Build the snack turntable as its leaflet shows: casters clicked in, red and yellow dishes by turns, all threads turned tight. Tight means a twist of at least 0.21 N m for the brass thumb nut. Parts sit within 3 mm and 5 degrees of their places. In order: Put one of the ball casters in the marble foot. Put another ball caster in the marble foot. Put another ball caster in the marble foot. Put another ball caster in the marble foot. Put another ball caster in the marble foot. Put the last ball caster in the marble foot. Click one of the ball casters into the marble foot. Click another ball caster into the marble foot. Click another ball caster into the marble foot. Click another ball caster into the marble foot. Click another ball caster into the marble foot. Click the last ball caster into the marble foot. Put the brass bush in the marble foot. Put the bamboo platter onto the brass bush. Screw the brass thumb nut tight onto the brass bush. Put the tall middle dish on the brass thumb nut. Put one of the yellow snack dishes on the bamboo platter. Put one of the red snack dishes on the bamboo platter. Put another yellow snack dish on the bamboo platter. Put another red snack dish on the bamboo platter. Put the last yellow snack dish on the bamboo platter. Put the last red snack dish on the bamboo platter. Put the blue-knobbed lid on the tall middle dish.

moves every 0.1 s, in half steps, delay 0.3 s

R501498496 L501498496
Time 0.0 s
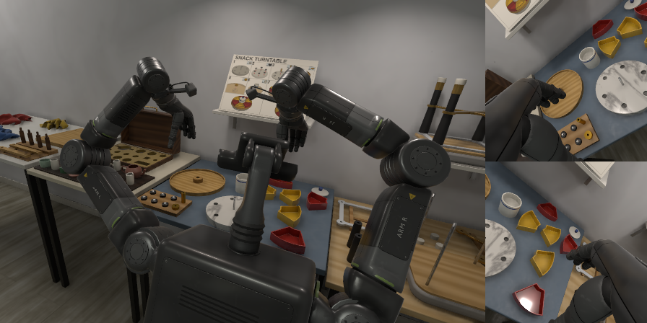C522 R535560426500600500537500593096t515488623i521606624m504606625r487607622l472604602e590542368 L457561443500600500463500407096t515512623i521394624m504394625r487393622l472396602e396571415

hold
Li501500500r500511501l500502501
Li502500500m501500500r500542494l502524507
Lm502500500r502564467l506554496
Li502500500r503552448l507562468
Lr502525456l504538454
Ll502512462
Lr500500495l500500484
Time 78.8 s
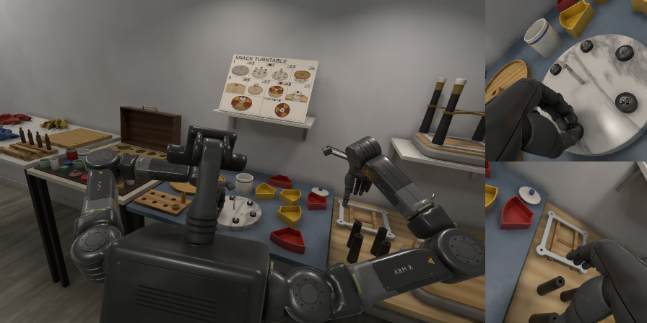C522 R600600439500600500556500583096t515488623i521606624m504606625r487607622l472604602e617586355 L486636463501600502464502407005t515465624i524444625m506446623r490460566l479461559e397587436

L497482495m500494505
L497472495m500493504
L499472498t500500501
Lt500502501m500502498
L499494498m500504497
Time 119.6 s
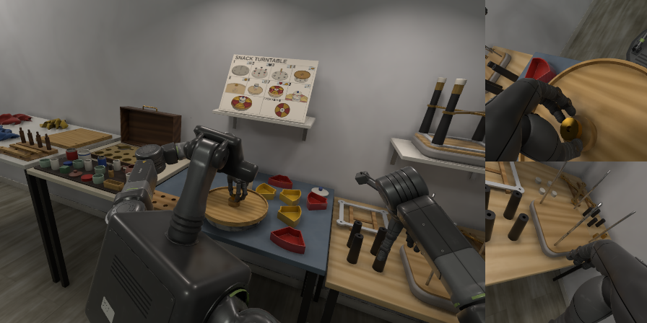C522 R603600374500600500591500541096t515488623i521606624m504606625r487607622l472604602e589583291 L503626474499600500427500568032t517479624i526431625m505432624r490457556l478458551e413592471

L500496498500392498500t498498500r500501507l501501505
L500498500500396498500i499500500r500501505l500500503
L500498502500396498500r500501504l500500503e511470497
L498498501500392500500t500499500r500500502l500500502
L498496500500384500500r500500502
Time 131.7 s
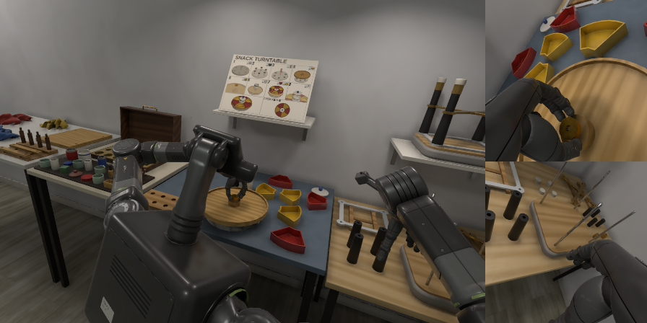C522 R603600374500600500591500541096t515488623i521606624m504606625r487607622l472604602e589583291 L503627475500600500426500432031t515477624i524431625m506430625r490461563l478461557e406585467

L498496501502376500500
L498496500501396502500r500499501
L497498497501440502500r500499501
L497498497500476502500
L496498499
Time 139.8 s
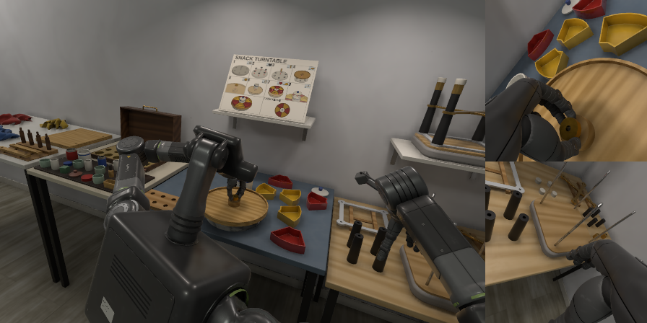C522 R603600374500600500591500541096t515488623i521606624m504606625r487607622l472604602e589583291 L503627475499600500418499442023t515475624i524437625m506437624r490460560l479460554e404586466

L501498496500610498500t503469489
L499498496500614498500r499499499l500499499
L499498496500616500500i499515495
L499498496500618500500
L499498496500620500500t501470489r500499499
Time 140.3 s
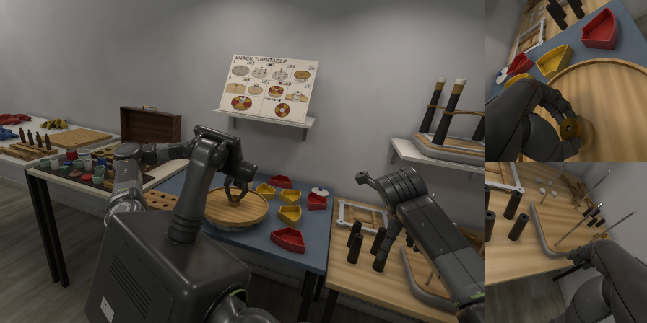C522 R603600374500600500591500541096t515488623i521606624m504606625r487607622l472604602e589583291 L503627475500600500403500525022t516475624i523437625m505438624r491459557l479459551e407592469

L499498496500620500500e610494513
L499498496502620500500
L499498496501620502500e614482497
L499498496501600502500
L499498496501560502500
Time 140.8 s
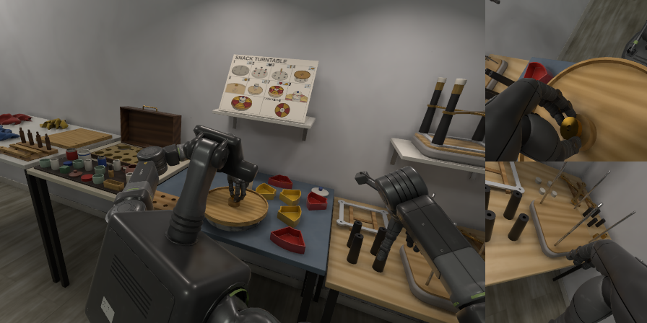C522 R603600374500600500591500541096t515488623i521606624m504606625r487607622l472604602e589583291 L503627475501600499464501593022t516474624i525437625m505438624r490458556l478458551e429593473

hold
Lt500470489m501510496
hold
Lt500475492i497513496m500508497
L499498498501500502500t500490498i499505499m499504499
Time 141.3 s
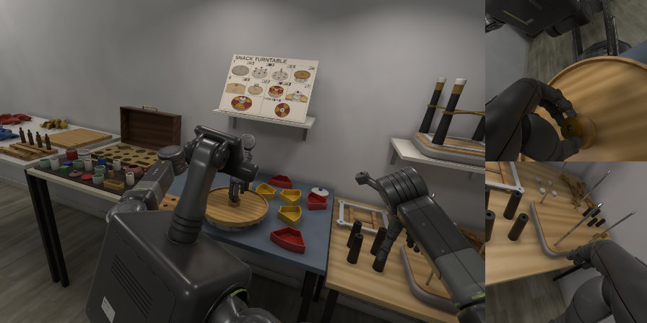C522 R604600374500600500591500541096t515488623i521606624m504606625r487607622l472604602e589583291 L503627474501600499518501598021t516474624i525437625m505439624r490457556l478458551e441592472

L499498498501492502500t501500500i500499500m499500500
L499498498501458502500t501501500i500499500m499499500
L499500498501418502500t501501500i500498500m500498500
L498498500501388502500t500501500i500497500e401502500
L496498499500380500500t501501500i500497500m500497500
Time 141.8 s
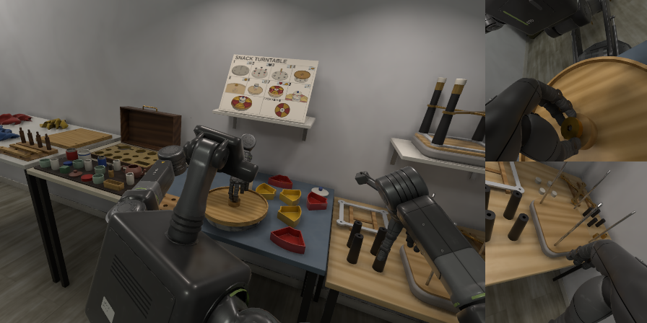C522 R604600374500600500591500541096t515488623i521606624m504606625r487607622l472604602e589583291 L503627474501600499515501599024t515476624i525436625m505438624r490457556l478458551e439592473

L498496500500378500500t501501499m500498499
L498498500500378500500e395498482
L500498500500378500500
L498498500500380500500
L498496500500384498500t500498501i499499500m500498501r500502503l500501501
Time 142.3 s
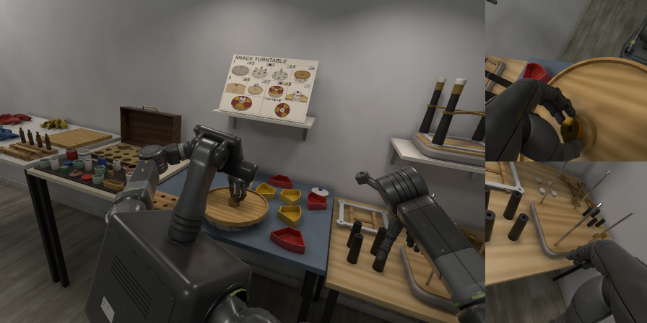C522 R603600373500600500591500541096t515488623i521606624m504606625r487607622l472604602e589583291 L503627474500600500433500574031t515479624i525432625m505435624r490457556l478458551e415593471

L498496500500390498500i499498500m501497501r500502506l501502505e459484482
L500496498500394498500t499498501m501497501r500502506l500502504
L500498498500396500500r500500503
L500500500500392500500m500499501r500500502l500500502e524468502
L500498502500388500500t500499500m500499501r500500502
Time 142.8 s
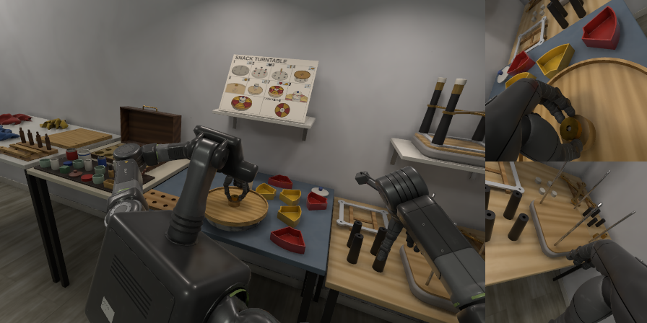C522 R603600374500600500591500541096t515488623i521606624m504606625r487607622l472604602e589583291 L503627475500600500401500489031t516478624i524431625m506432624r490460560l479460554e402590466

L500496502500382500500e574448508
L498494500502380500500r500500502l500500502
L496496499502378500500r500500502e604442503
L496498499502378500500
L498498501500394502500r500500501l501500501
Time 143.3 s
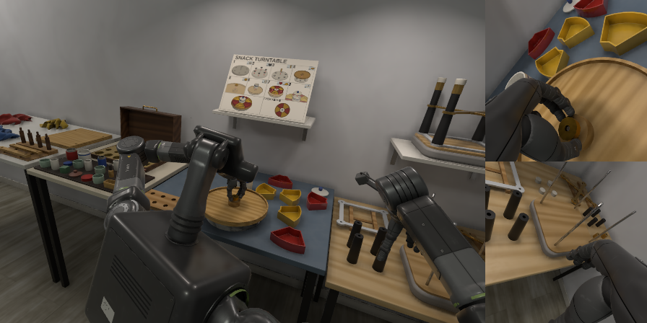C522 R604600374500600500591500541096t515488623i521606624m504606625r487607622l472604602e589583291 L503627475500600500447500415032t515477624i524430625m506430625r490460564l478460557e413580468

L498496500500434502500
hold
hold
Ll500501501
hold
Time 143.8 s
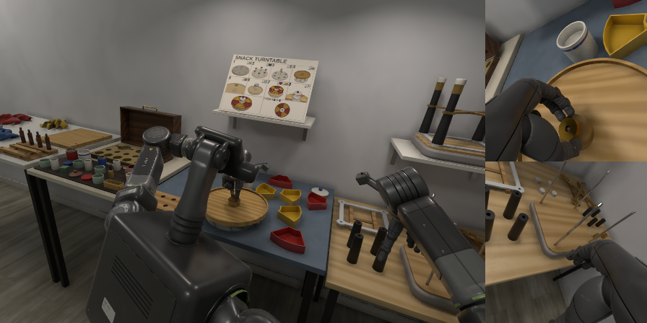C522 R604600374500600500591500541096t515488623i521606624m504606625r487607622l472604602e589583291 L503627475500600501521500402031t515477624i524430625m506430625r490460566l479460559e431574467

hold
hold
L498500500
hold
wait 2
L498498500500502500500t500499500i500501500m500502500
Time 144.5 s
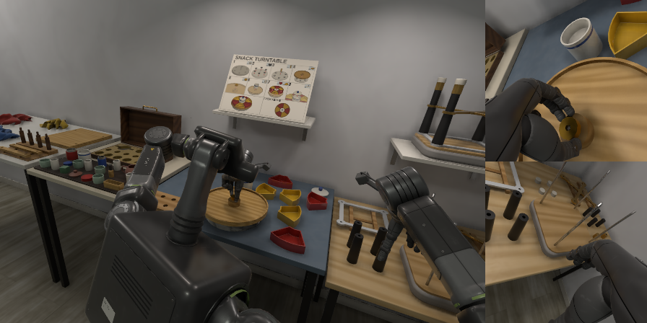C522 R604600373500600500591500541096t515488623i521606624m504606625r487607622l472604602e589583291 L503627475500600500522500402031t515477624i524430625m506430625r490460566l479461560e431574467

L498498500500504500500t500495500i500505500m500505500
L498498500500506500500m500505500
L498498500500506500500t500501500i500505500m500505500
L498498500500506500500t500501500i500505500m500500499
L498498500500506500500i500505500m500500499
L499498498500508500500t500493499i499502500m500504499
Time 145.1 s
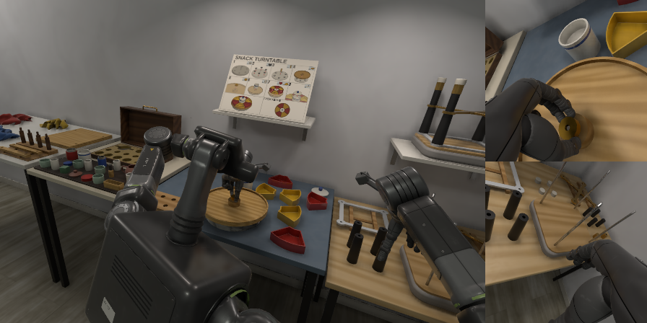C522 R604600373500600500591500541096t515488623i521606624m504606625r487607622l472604602e589583291 L503627475499600500519500402026t515475625i524435625m506434626r490460566l479461560e431574468

L499498498500514500500t501481495i498507497m500510497r500500498l500499498e488498499
L500498498500548500500t501479494i498508497m500511497r500500497l501500497
L500498500500586500500t501478493i498511496m500512495l501499497
L500498500500610498500t501477493r500500497l501499497e399542502
L500498500500616498500m499512495r500500497
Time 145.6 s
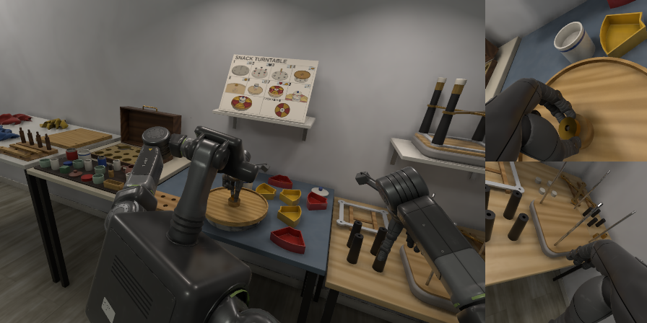C522 R604600373500600500591500541096t515488623i521606624m504606625r487607622l472604602e589584291 L503627475499600500505500400022t516473624i524437625m506435625r490460564l479461558e427574468

L500498498500616498500t502475491i499511496m499512495l500500498
L500498498500614500500t502470489i498513495m499515494r500500497l500500498
L500498498499610498500t503467487i498515495m499516493l500500498e449540491
L500498498499608498500i498514495r500499497l500499498
L500498500499604498500t502467487l500499498
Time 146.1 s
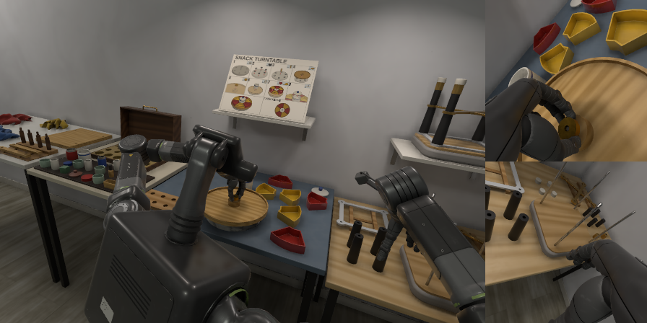C522 R603600374500600500591500541096t515488623i521606624m504606625r487607622l472604602e589583291 L503627475499600500424500435021t516473624i524438625m506436625r490460560l479460554e406585467

L502498499500602498500
L502498499500606500500r499499499l500499499
L502498499500610500500
L502498499498616500500
L500498498498620500500t498467487r500499499
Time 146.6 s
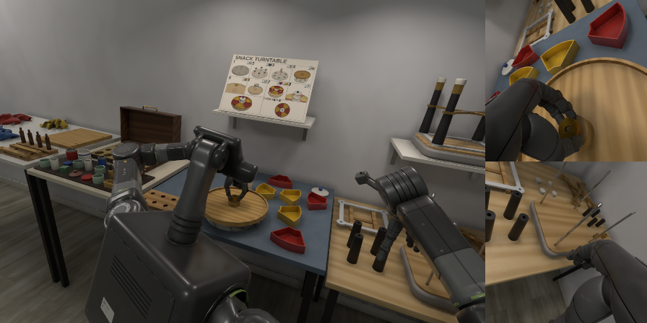C522 R603600374500600500591500541096t515488623i521606624m504606625r487607622l472604602e589583291 L503627474500600501401500514021t518474624i524438625m505437625r490459557l478459552e404592468

L501498496498620500500
L501498496500620500500e612500515
L501498496500618500500e614488508
L501498496500620502500
L501498496500604502500t496468487r500499500e600490496
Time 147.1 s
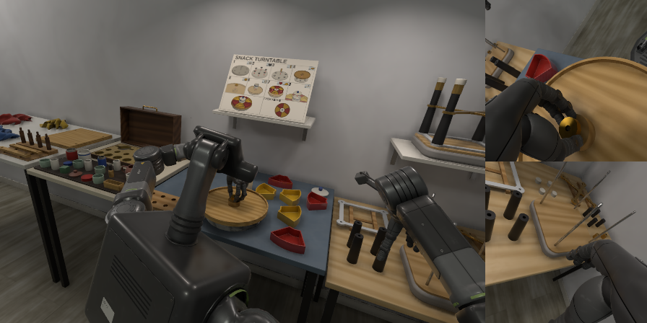C522 R603600374500600500591500541096t515488623i521606624m504606625r487607622l472604602e589583291 L503627474501600500454500589020t519473624i524438625m505437625r490458556l478458551e424594473

L503496497498566501500
hold
L503498495500506502500
hold
Lt496473490i497512496m501513494
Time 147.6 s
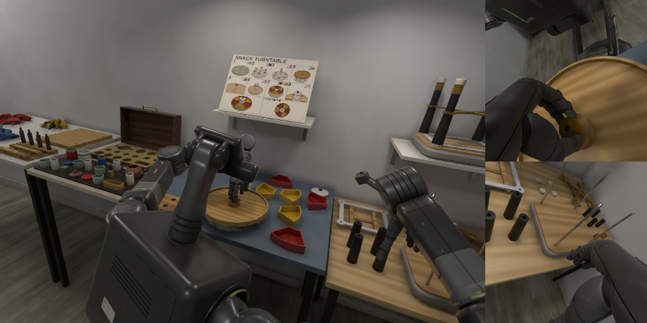C522 R603600374500600500591500541096t515488623i521606624m504606625r487607622l472604602e589583291 L502627475501600499518501598020t518473624i525438625m505437625r490457556l478458551e441592473

Lt498488497i499505499m501506498
L503498495500494500500t500501500i500499500m499500500
L503498495500462500500t500501500m499499500
L503498495500420500500t499501500i500498500m499498500e437500503
L500498498500390502500t499501500i500498500m500497500
L500498498500380500500t500502500i500496500m500496500
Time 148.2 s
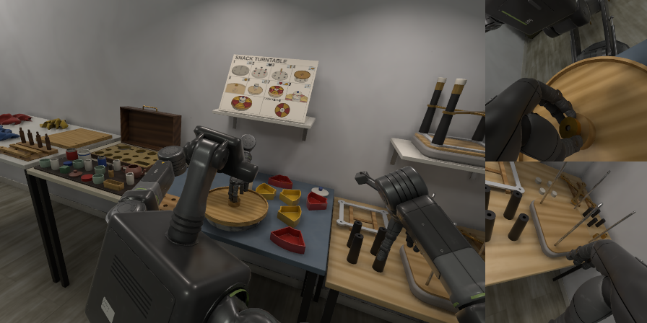C522 R603600374500600500591500541096t515488623i521606624m504606625r487607622l472604602e589583291 L503627474501600500516500599024t519475625i525436625m505436625r490457556l478458551e439592473

L499500498498380500500t501502499e393502490
L500498498498380500500t501501499i500498500
L498498500498378500500
L500496500500380500500t499499500i500499500m500499500r500501502l500501501
L498498500500384498500t499498500e437486480
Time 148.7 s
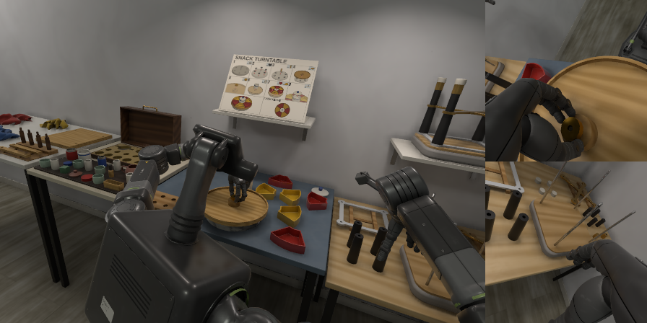C522 R604600374500600500591500541096t515488623i521606624m504606625r487607622l472604602e589583291 L504627474500600500434500575033t518479624i525432625m505432625r490457556l478458551e416592471

L500496498500390498500l500500501
L500498498500394498500r500500501l500500502
L500496500500394500500t499499500i499500500m501500500r500501503l501501502
L498498500500394500500t498501500m502500500r500501505l501501504
L498498500500390500500t499493499i499504499m501503499r500501506l501502505e544456505
